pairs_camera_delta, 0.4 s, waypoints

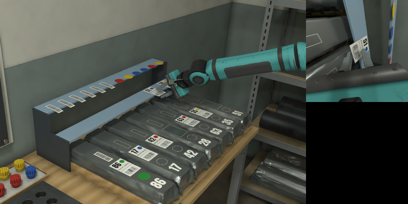R 38 -45 1619, -68 33 66, -47 -88 -3, 30. Camera 782, 5 -90 -43

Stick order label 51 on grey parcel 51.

position x=+0 y=-9 z=-6 grip=-30
